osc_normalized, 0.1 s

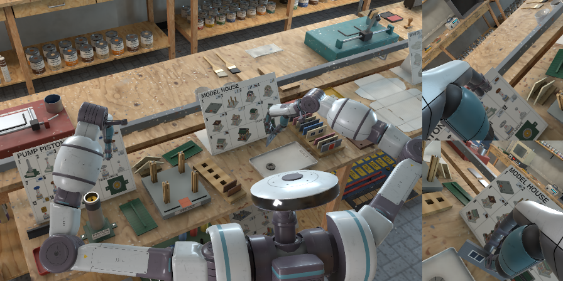R 801 -164 174, 7 9 -99, 64 76 12, 1, tips 21 48 153, 33 69 155, 8 69 155. L 661 541 304, 0 0 -100, -100 0 0, 119, tips 22 14 152, 30 -130 154, 6 -130 154. Camera -663 388 1449, 74 -14 -66, -16 -99 3

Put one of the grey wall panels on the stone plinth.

[-0.044, 0.133, 0.026, -0.001, -0.007, 0.071, 1.00, 0.000, 0.000, 0.000, 0.000, 0.000, 0.000, 0.000, 0.000, 0.000, 0.000, 0.000, 0.000, 0.000, 0.000, 0.000, -1.00, 0.000, 0.000, 0.000, 0.000, 0.000, 0.000, 0.000, 0.000, 0.000]
